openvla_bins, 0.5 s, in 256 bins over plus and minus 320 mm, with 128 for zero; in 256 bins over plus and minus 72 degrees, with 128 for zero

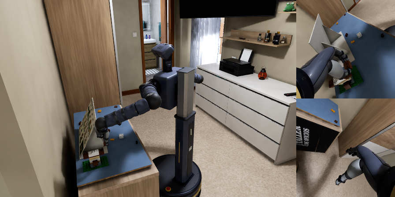R 113 -118 2120, 4 92 40, -99 -2 16, 96, tips 15 -12 123, 21 106 124, 4 106 125, -13 107 122, -28 104 102. L -266 275 1296, 4 91 41, 30 38 -87, 25, tips 15 -26 124, 24 -65 126, 6 -66 125, -10 -42 57, -22 -41 52. Base. Camera 1681, -5 -91 -40

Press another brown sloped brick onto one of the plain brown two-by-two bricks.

128 128 128 128 128 128 255 128 128 128 128 128 128 128 128 128 128 128 128 128 128 128 117 137 125 128 126 126 28 128 128 128 128 128 128 128 128 128 128 128 128 128 128 128 128 128 128
